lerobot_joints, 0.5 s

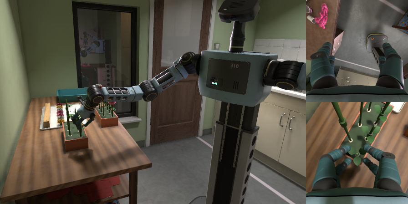R joints 40 34 -14 61 1 -88 163, 567 -551 139, 10 -57 -82, -98 -18 0, 27, tips 19 -22 131, 19 22 131, -19 22 131, -19 -22 131. L joints 126 79 -99 94 -81 116 -73, 406 450 418, 0 0 -100, 0 -100 0, 112, tips 19 66 131, 19 -66 131, -19 -66 131, -19 66 131. Torso joints 751. Base. Camera 1041 420 578, -69 -66 -29, -70 72 3
{"right_j1.pos": 40.2, "right_j2.pos": 33.6, "right_j3.pos": -14.1, "right_j4.pos": 60.8, "right_j5.pos": 1.3, "right_j6.pos": -88.0, "right_j7.pos": 162.6, "right_grip.pos": 24, "right_thumb_x.pos": 18.6, "right_thumb_y.pos": -21.6, "right_thumb_z.pos": 130.7, "right_index_x.pos": 18.6, "right_index_y.pos": 21.6, "right_index_z.pos": 131.0, "right_middle_x.pos": -18.6, "right_middle_y.pos": 22.4, "right_middle_z.pos": 130.9, "right_ring_x.pos": -18.6, "right_ring_y.pos": -22.1, "right_ring_z.pos": 130.8, "left_j1.pos": 126.4, "left_j2.pos": 79.4, "left_j3.pos": -99.0, "left_j4.pos": 94.4, "left_j5.pos": -80.9, "left_j6.pos": 116.1, "left_j7.pos": -73.4, "left_grip.pos": 100, "left_thumb_x.pos": 18.6, "left_thumb_y.pos": 66.1, "left_thumb_z.pos": 131.0, "left_index_x.pos": 18.6, "left_index_y.pos": -66.1, "left_index_z.pos": 131.0, "left_middle_x.pos": -18.6, "left_middle_y.pos": -66.1, "left_middle_z.pos": 131.0, "left_ring_x.pos": -18.6, "left_ring_y.pos": 66.1, "left_ring_z.pos": 131.0, "t1.pos": 750.6, "forward.pos": 0.0, "left.pos": 0.0, "turn_left.pos": 0.0}

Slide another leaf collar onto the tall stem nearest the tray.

{"right_j1.pos": 35.0, "right_j2.pos": 40.0, "right_j3.pos": -11.5, "right_j4.pos": 76.9, "right_j5.pos": 8.3, "right_j6.pos": -93.8, "right_j7.pos": 154.7, "right_grip.pos": 26, "right_thumb_x.pos": 18.6, "right_thumb_y.pos": -22.6, "right_thumb_z.pos": 130.7, "right_index_x.pos": 18.6, "right_index_y.pos": 22.7, "right_index_z.pos": 131.0, "right_middle_x.pos": -18.6, "right_middle_y.pos": 22.5, "right_middle_z.pos": 130.8, "right_ring_x.pos": -18.6, "right_ring_y.pos": -22.2, "right_ring_z.pos": 130.8, "left_j1.pos": 126.4, "left_j2.pos": 79.4, "left_j3.pos": -99.0, "left_j4.pos": 94.5, "left_j5.pos": -80.8, "left_j6.pos": 116.1, "left_j7.pos": -73.4, "left_grip.pos": 100, "left_thumb_x.pos": 18.6, "left_thumb_y.pos": 66.1, "left_thumb_z.pos": 131.0, "left_index_x.pos": 18.6, "left_index_y.pos": -66.1, "left_index_z.pos": 131.0, "left_middle_x.pos": -18.6, "left_middle_y.pos": -66.1, "left_middle_z.pos": 131.0, "left_ring_x.pos": -18.6, "left_ring_y.pos": 66.1, "left_ring_z.pos": 131.0, "t1.pos": 750.4, "forward.pos": 0.0, "left.pos": 0.0, "turn_left.pos": 0.0}
